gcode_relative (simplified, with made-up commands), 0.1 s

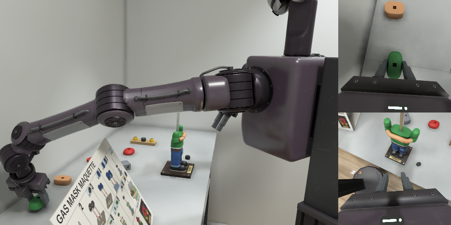R 449 -79 203, 13 48 -87, 97 -26 0, 35. L 495 648 32, 34 -30 -89, -65 -76 0, 41. Base. Camera -435 749 536, 82 -53 -22, -54 -84 3

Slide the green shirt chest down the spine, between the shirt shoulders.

T1 G91 G1 X-0.4 Y-0.1 Z0.2
T2 G91 G1 X4.7 Y-14.4 Z17.7 A0.0 B0.0 C0.0 S31.3
